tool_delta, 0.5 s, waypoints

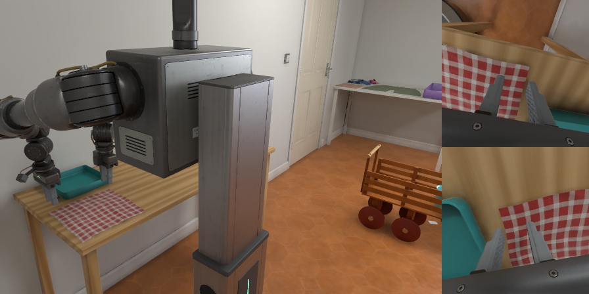R -466 627 1215, -3 100 -4, 78 0 -62, 33. L -611 626 1042, 3 100 4, -78 0 63, 33. Base. Camera 692, 1 36 93, 100 -3 0

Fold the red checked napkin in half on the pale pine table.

R508498551500502500500 L501501552500501500500 B500500500
